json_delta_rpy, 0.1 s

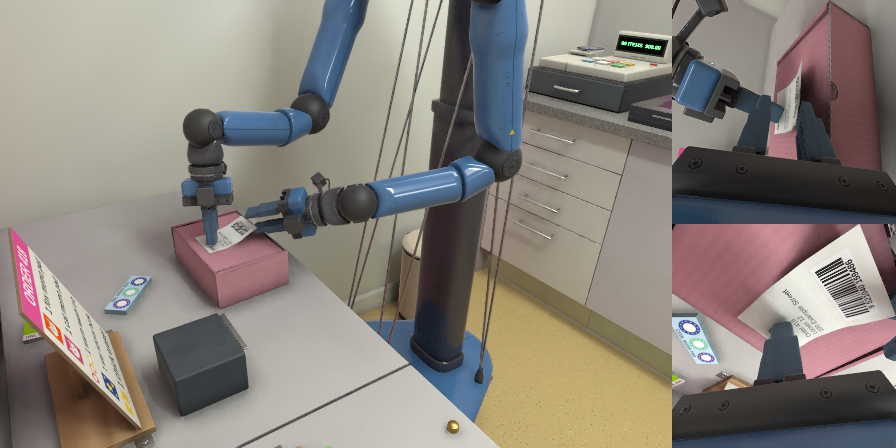R 563 5 95, 9 19 -98, -91 42 0, 0. L 470 23 119, 71 -65 -27, -34 2 -94, 30. Base. Camera 814 923 608, -46 -76 -46, -86 51 0

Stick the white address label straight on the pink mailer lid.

{"right": {"position": {"x": -1.3, "y": -0.2, "z": 3.3}}, "left": {"position": {"x": -7.2, "y": 6.7, "z": 3.7}}}
